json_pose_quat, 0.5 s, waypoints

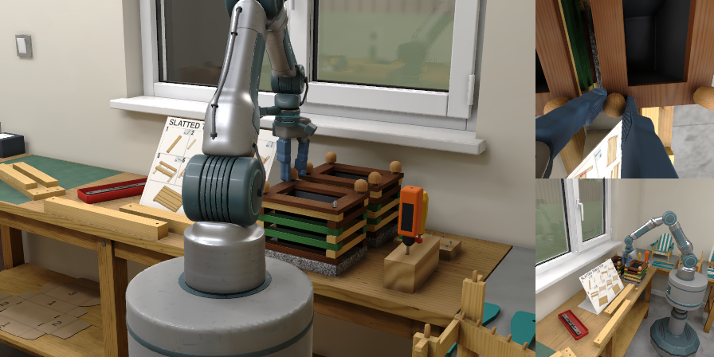R 571 -5 184, -1 0 -100, -76 65 1, 29. Base. Camera -1107 -351 647, 94 22 -27, 23 -97 0
{"arm": {"position": [0.571, -0.005, 0.184], "rotation": [0.006, 0.418, -0.909, -0.001], "gripper": 0.029}, "base": [0.000, 0.000, 0.000]}

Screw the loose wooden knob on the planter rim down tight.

{"arm": {"position": [0.588, -0.001, 0.184], "rotation": [0.005, -0.151, -0.989, 0.001], "gripper": 0.019}}
